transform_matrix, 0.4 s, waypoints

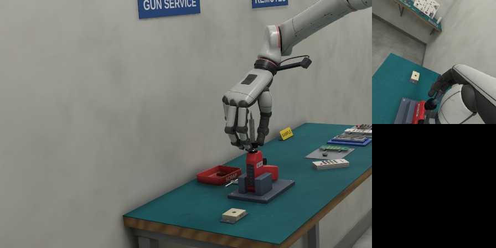R 583 -1 935, 1 -1 -100, 25 97 -1, 34, tips 21 39 176, 33 94 178, 8 95 178, -14 57 94, -31 55 85. Base. Camera -253 1314 1305, 62 -76 -20, -78 -62 -7
matrix: -0.969 0.249 0.013 0.583 0.249 0.969 -0.009 -0.001 -0.015 -0.006 -1.000 0.935; gripper: 0.034; thumb: 0.021 0.039 0.176; index: 0.033 0.094 0.178; middle: 0.008 0.095 0.178; ring: -0.014 0.057 0.094; little: -0.031 0.055 0.085
base: 0.000 0.000 0.000

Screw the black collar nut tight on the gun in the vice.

matrix: -0.949 -0.315 -0.007 0.583 -0.315 0.949 -0.005 -0.002 0.008 -0.002 -1.000 0.934; middle: 0.008 0.094 0.177; little: -0.030 0.055 0.085
